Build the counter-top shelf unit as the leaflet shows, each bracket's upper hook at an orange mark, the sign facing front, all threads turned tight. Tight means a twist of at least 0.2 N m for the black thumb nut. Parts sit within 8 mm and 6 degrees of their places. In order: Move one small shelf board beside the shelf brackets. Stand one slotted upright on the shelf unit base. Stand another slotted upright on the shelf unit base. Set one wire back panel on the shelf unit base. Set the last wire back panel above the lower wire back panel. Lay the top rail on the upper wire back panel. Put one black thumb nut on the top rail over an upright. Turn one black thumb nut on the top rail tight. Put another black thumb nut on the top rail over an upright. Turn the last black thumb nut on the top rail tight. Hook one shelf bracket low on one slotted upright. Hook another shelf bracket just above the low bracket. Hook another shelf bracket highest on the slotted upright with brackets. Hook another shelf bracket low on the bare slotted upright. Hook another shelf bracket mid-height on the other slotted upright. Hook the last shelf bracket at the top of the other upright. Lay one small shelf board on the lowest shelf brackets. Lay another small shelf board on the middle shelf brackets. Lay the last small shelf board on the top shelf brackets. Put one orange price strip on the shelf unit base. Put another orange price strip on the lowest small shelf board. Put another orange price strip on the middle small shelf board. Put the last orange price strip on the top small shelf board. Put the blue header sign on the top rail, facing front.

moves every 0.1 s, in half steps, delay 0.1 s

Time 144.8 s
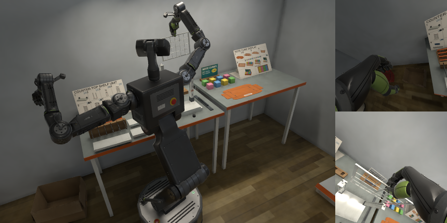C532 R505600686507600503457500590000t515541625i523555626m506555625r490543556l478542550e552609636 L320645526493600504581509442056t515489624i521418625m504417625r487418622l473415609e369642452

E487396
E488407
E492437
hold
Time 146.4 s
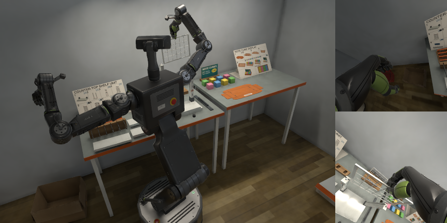C532 R506605684507600504452500588000t515541625i523555626m506555625r490543556l478542550e556614636 L320645526493600504581509442056t515489624i521418625m504417625r487418622l473415609e369642452

R492502489
R490496492498502502500
R491496496498504502500
R496498499498508502500
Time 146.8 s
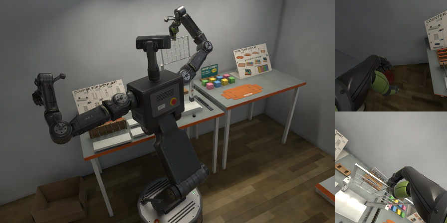C532 R504606682506600503453500588000t515541625i523555626m506555625r490543556l478542550e556614636 L320645526493600504581509442056t515489624i521418625m504417625r487418622l473415609e369642452

R498498500498510502500
R500498500498510502500
R502496500498510502500
R503496495
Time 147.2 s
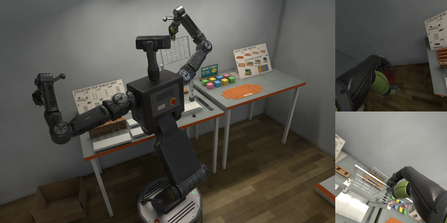C532 R503606683505600501460501592000t515541625i523555626m506555625r490543556l478542550e555614636 L320645526493600504581509442056t515489624i521418625m504417625r487418622l473415609e369642452

R504498491500500502500
R504500491
R505502493500498502500
R503504495
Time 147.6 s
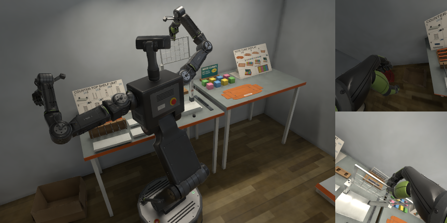C532 R504606681504600501459500591000t515541625i523555626m506555625r490543556l478542550e556615636 L320645526493600504581509442056t515489624i521418625m504417625r487418622l473415609e369642452

R502504498
hold
hold
R502498498
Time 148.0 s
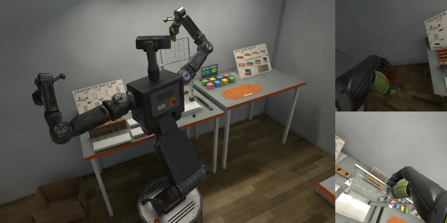C532 R504607681503600501459500591000t515541625i523555626m506555625r490543556l478542550e557616636 L320645526493600504581509442056t515489624i521418625m504417625r487418622l473415609e369642452

hold
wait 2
R502498500
R500500500
R500500502500498500500
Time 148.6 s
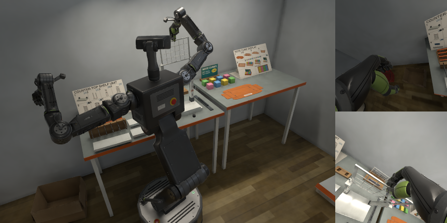C532 R504608681503600501459500591000t515541625i523555626m506555625r490543556l478542550e557616636 L320645526493600504581509442056t515489624i521418625m504417625r487418622l473415609e369642452

R499498504500496500500i499493497m500495498
R499496504500496500500
R498496502500496500500
R499498504
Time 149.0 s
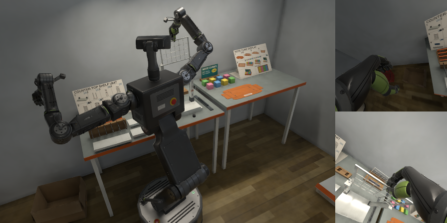C532 R504608682503600501457500590000t515541625i523555625m507555625r490543556l478542550e557616636 L320645526493600504581509442056t515489624i521418625m504417625r487418622l473415609e369642452

R497498505500498500500
R497498505500498500500
R499498504500496500500
R499498504
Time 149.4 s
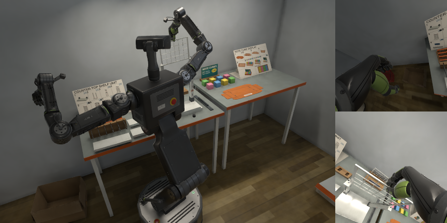C532 R503608684504600501455501589000t515541625i523555625m507555625r490543556l478542550e556616636 L320645526493600504581509442056t515489624i521418625m504417625r487418622l473415609e369642452

R499498504500498502500
R499498504500498502500
R501498504500498500500
R500496500
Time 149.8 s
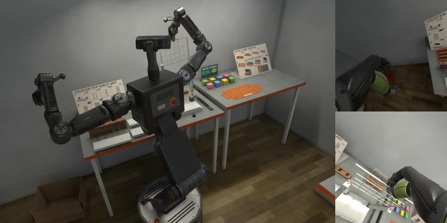C532 R502608685503600501454501589000t515541625i523555625m507555625r490543556l478542550e555616636 L320645526493600504581509442056t515489624i521418625m504417625r487418622l473415609e369642452

R503498493
R505498487500502500500
R509498484500506500500
R508496488
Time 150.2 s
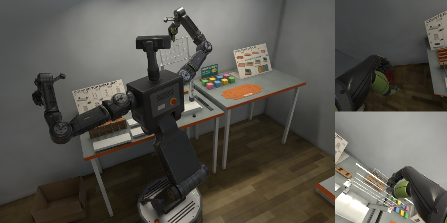C532 R503608683503600501455501589000t515541625i523555625m507555625r490543556l478542550e556616636 L320645526493600504581509442056t515489624i521418625m504417625r487418622l473415609e369642452

hold
R500498498
hold
hold
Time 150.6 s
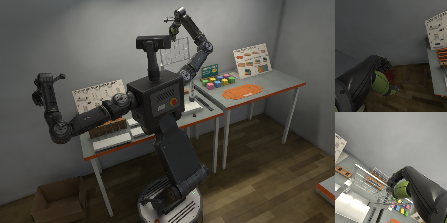C532 R503608683503600501456501590000t515541625i523555625m507555625r490543556l478542550e556616636 L320645526493600504581509442056t515489624i521418625m504417625r487418622l473415609e369642452

hold
R507506496500500502500
R515516495
R518528496499502504500
R514540497
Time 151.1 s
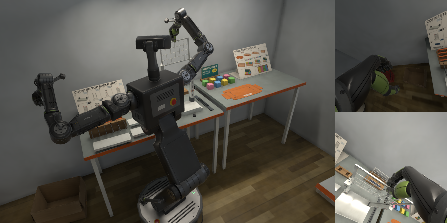C532 R505612682502600501456500590000t515541625i523555625m507555625r490543556l478542550e559620635 L320645526493600504581509442056t515489624i521418625m504417625r487418622l473415609e369642452

R509556496498500502500
R504568497
R502574498
R502574498
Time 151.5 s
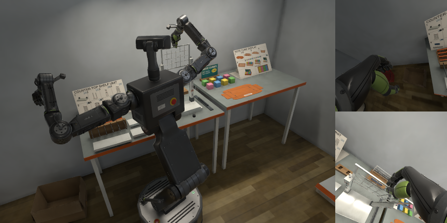C532 R506626682501600500456500590000t515540625i523555625m507555625r490543556l478542550e566629633 L320645526493600504581509442056t515489624i521418625m504417625r487418622l473415609e369642452

R502574498
R502574498
R502574498
R500574498
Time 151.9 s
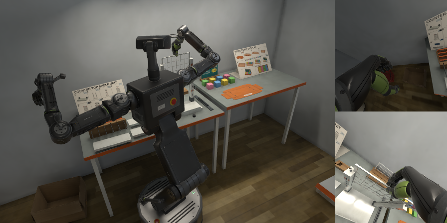C532 R506641682501600500456500590000t515541625i523555625m507555625r490543556l478542550e571638628 L320645526493600504581509442056t515489624i521418625m504417625r487418622l473415609e369642452

R500574498
R502572498i499494498
R502572498e518530478 Le500498500
R502574498e512530479
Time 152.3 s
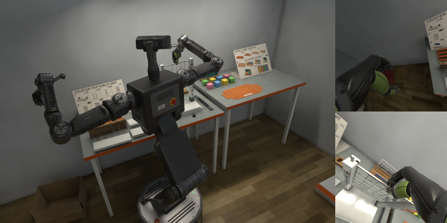C532 R506660682501600500457501590000t515541625i524555625m507555625r490543556l478542550e576643623 L320645526492600504581509442056t515489624i521418625m504417625r487418622l473415609e369642452

R502574498
R500572498
R502576500
R500574498
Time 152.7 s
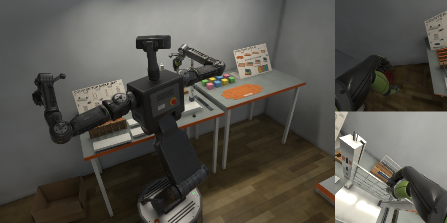C532 R506674682501600500456501590000t515541625i524555625m507555625r490543556l478542550e578648619 L320645526493600504581509442056t515489624i521418625m504417625r487418622l473415609e369641451

R502574498
R502570498
R502556498
R500538498
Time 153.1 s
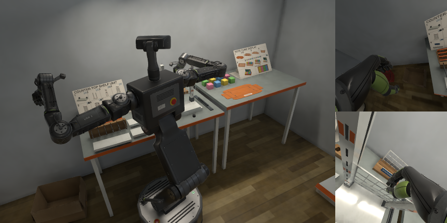C532 R507690682501600500457501590000t515541625i524555625m507555625r490543556l478542550e580648616 L320645526493600504581509442056t515489624i521418625m504417625r487418622l473415609e369641451

R500518498
R500504498
hold
hold
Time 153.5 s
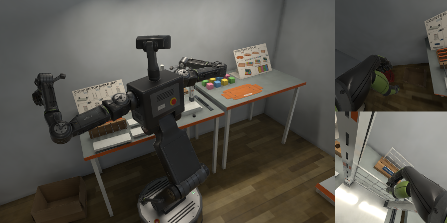C532 R506694682501600500457500590000t515541625i524555625m507555625r490543556l478542550e580648616 L320645526493600504581509442056t515489624i521418625m504417625r487418622l473415609e369641451

R502500500
R502504500e498506500
R500504500e500506500
R500500498
hold
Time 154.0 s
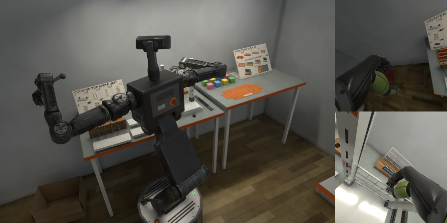C532 R506695682501600500457500590000t515540625i524556626m506555626r490543556l478542550e580649616 L320645526493600504581509442056t515489624i521418625m504417625r487418622l473415609e369642451

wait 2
Rt501506498i499497499m499497499
Rt501500500i500500501m500499500
Rt500498500i500502500m500502500
R500500500t500496500i500504500m501504500
Rt500488499i500510499m500511499r500499502l500499501
Ri500511499r500498505l501498505
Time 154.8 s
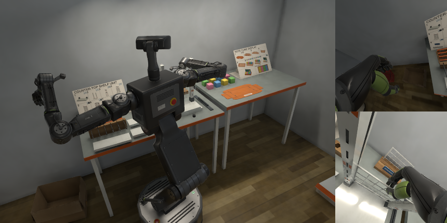C532 R506696682501600500457500590009t515536625i524560626m507560625r490543556l478542551e580649616 L320645526493600504581509442056t515489624i521418625m504417625r487418622l473415609e369641451

Ri500506500m499506500r500499504l500499504
Rt499497500i500501500r500498506l501498504
R502488500r500499505l500499504
R502472500m500499500l501499504
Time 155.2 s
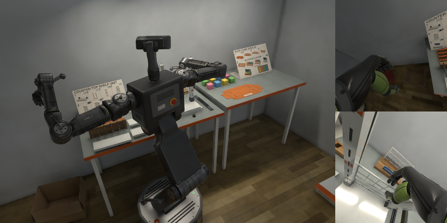C532 R507694682501600500457500590023t515528624i524566625m506566625r490541564l478539557e580649616 L320645526493600504581509442056t515489624i521418625m504417625r487418622l473415609e369641451

R500456502l500500503
R498442509r500500502l501500502
R497428517
R497414523
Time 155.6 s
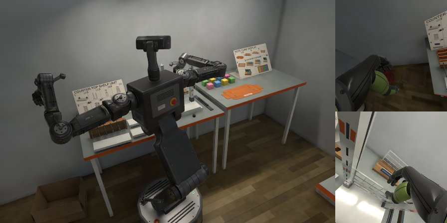C532 R506683684501600500457500590023t515528624i524566625m506565625r490541566l479539559e579647618 L320645526493600504581509442056t515489624i521418625m504417625r487418622l473415609e369641451

R498406527
R498404529
R498404531
R498404529
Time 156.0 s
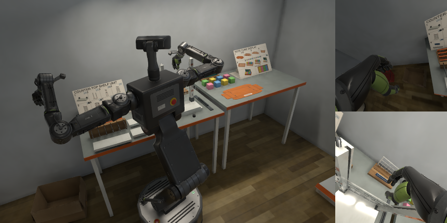C532 R506660691500600500456500590022t515528624i524566625m506565625r490541566l479539559e574642625 L320645526493600504581509442056t515489624i521418625m504417625r487418622l473415609e369641451

R496404529
R496404529
R498404529e461448531
R498408527e464444524
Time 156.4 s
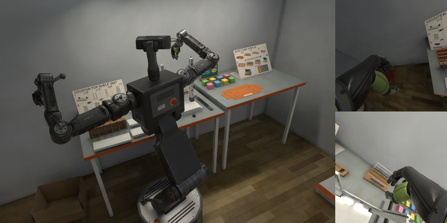C532 R505639697501600500456500590022t515528624i524566625m506565625r490541566l479539559e566632633 L320645526493600504581509442056t515489624i521418625m504417625r487418622l473415609e369641451

R499418523
R499440516
R500462510
R501484504
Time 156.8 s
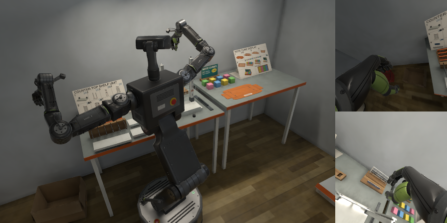C532 R504628700501600500456501590022t515528624i524566625m506565625r490541566l479539559e560624636 L320646526493600504581509442056t515489624i521418625m504417625r487418622l473415609e369641451

hold
hold
hold
B500500504
B499499516
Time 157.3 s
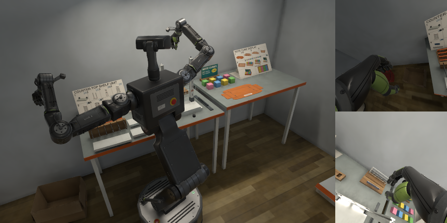C532 R503628701501600500456500590022t515528624i524566625m506565625r490541566l479539559e559624636 L320645525493600504581509443056t515489624i521418625m504417625r487418622l473415609e370641451

B498497532
B496496547
B496495559
B495494566
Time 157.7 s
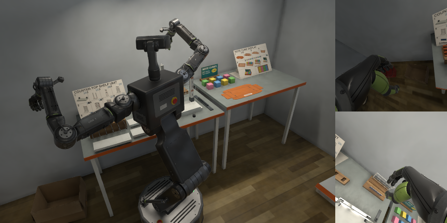C532 R484628703501600500445500583022t515528624i524566625m506565625r490541566l479539559e547624646 L324646505492600503588508453056t515489624i521418625m504417625r487418622l473415609e383641438

B495494569
B495494567
B496494560
B497496549
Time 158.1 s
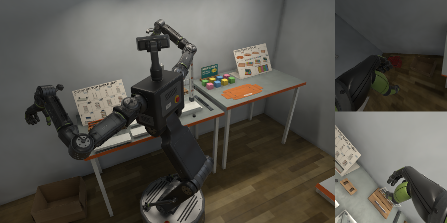C532 R453628701501600500429500571022t515528624i524566625m506565625r490541566l479539559e527624658 L336646476492600502595509472056t515489624i521418625m504417625r487418622l473415609e407641421

R502498500 B498497535
B499498518
hold
hold
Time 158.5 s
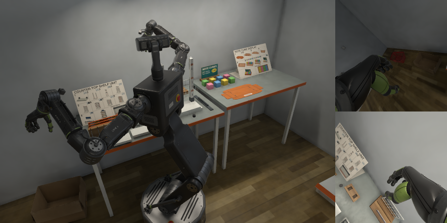C532 R443628699501600500425500566022t515528624i524566625m506565625r490541566l479539559e519624661 L341645467491600501597509478056t515489624i521418625m504417625r487418622l473415609e416641417

hold
hold
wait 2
Re495510503
Re489516506
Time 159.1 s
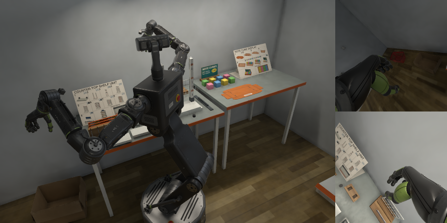C532 R443628699500600501425500566022t515528624i524566625m506565625r490541566l479539559e519625662 L340645467491600501597509478056t515489624i521418625m504417625r487418622l473415609e415641417

Re489518506
Re484516507
R502496498
Re487514506
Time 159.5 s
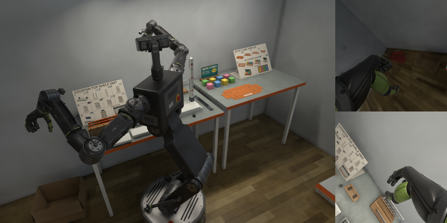C532 R443628699501600500425500566022t515528624i524566625m506565625r490541566l479539559e516628663 L340645467491600501597509478056t515489624i521418625m504417625r487418622l473415609e415641417

Re482518507
Re485518505
Re480516506
Re483520505
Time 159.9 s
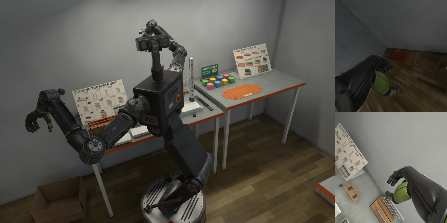C532 R443628699500600500425500566022t515528624i524566625m506565625r490541566l479539559e513632664 L340646467491600501597509478056t515489624i521418625m504417625r487418622l473415609e415642417

Re483514505
R502496498e481516504
Re475518505
Re473520505
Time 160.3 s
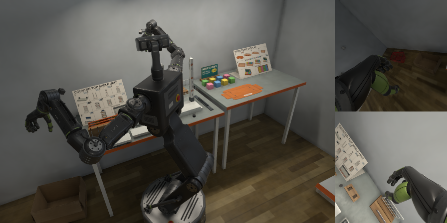C532 R443628699500600500425500566022t515528624i524566625m506565625r490541566l479539559e508636665 L340645467491600501597509478056t515489624i521418625m504417625r487418622l473415609e415641417

hold
hold
hold
R514516513502504500500
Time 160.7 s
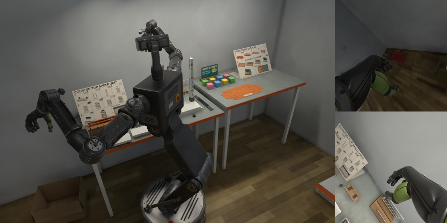C532 R443628699501600500425500566022t515528624i524566625m506565625r490541566l479539559e506637665 L340646467492600501597509478056t515489624i521418625m504417625r487418622l473415609e415641417

R527538530504506501500
R538558544504510503500
R547568554504512503500
R550574557504512503500
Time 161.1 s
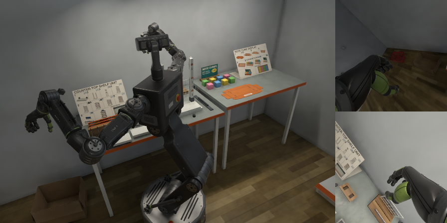C532 R449638707500600502429498570022t515528624i524566625m506565625r490541566l479539559e519641663 L340646467492600501597509478056t515489624i521418625m504417625r487418622l473415609e415641417

R550576557504512503500
R550576557504512503500
R548574556503512505500
R548574558505512505500
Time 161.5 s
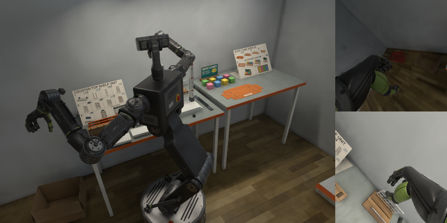C532 R460657721498600504436495577022t515528624i524566625m506565625r490541566l479539559e533638658 L341645467491600501597509478056t515489624i521418625m504417625r487418622l473415609e415641417

R550576559506514503500
R550578559504514503500
R548578558504512503500
R548576558506512503500
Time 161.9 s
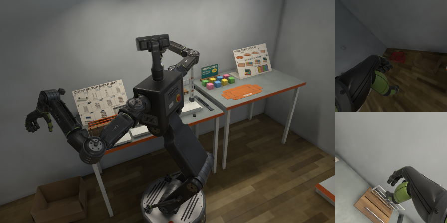C532 R469672733496600507444492582022t515528624i524566625m506565625r490541566l479539559e538636656 L341645467491600501597509478056t515489624i521418625m504417625r487418622l473415609e415641417

R548576558506512503500
R548576558504512503500
R546576556504512503500
R544574555506514503500
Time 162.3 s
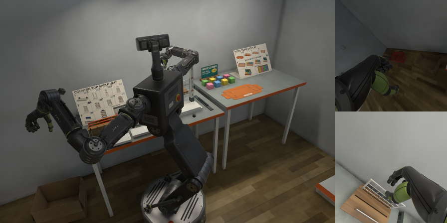C532 R481691747495599510452488587022t515528624i524566625m506565625r490541566l479539559e535639657 L341645467491600501597509478056t515489624i521418625m504417625r487418622l473415609e415641417

R543570553506512503500
R534558543504510501500
R525542531502508500500
R511520514
